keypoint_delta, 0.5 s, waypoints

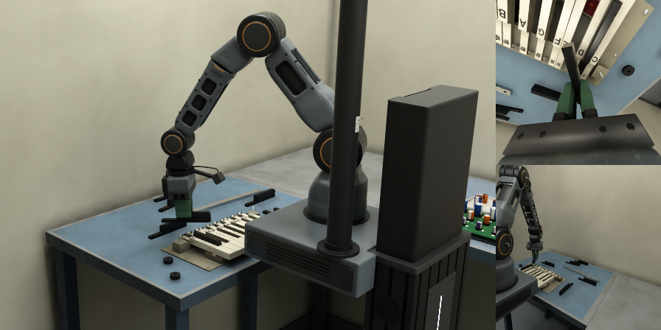R -150 641 1625, 7 100 0, -11 1 -99, 11. Base. Camera 735, 1 30 95, 100 -2 0

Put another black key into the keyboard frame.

R557517496511500471492500502
